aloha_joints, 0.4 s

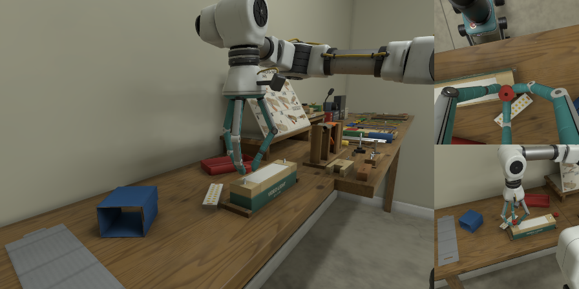R joints 100 6 -82 99 -84 98 -137, 376 140 96, 0 0 -100, 63 77 0, 21, tips 0 -17 199, 14 9 199, -14 9 199. Torso joints 291. Camera 90 526 256, 67 -71 -22, -73 -68 -3
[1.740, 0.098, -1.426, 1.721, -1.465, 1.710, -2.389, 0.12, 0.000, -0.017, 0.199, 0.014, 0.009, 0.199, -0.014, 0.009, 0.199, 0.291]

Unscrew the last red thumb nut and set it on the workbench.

[1.749, 0.250, -1.415, 1.690, -1.458, 1.734, -2.312, 0.03, 0.000, 0.002, 0.192, -0.007, -0.005, 0.189, 0.008, -0.006, 0.189, 0.291]
